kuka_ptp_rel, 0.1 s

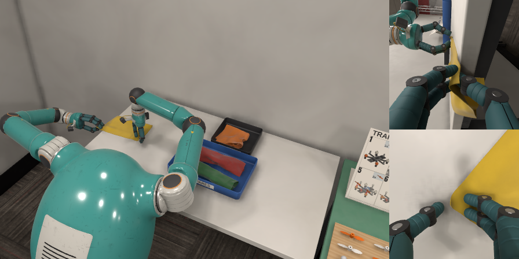R joints 124 18 -72 75 90 -93 38, 479 142 21, 2 2 -100, 69 72 2, 27, tips 0 -23 146, 12 22 147, -12 22 147. L joints 35 89 -30 78 3 79 62, 471 359 8, 20 -98 -7, -1 7 -100, 0, tips 0 7 146, 12 -2 147, -12 -1 147. Torso joints 320. Base. Camera -632 -590 1163, 71 29 -64, 42 -91 5

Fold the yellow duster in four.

R: PTP_REL {A1 -0.15, A2 -0.05, A3 -0.08, A4 0.01, A5 -0.13, A6 0.12, A7 0.01}
R: GRIP(27.6)
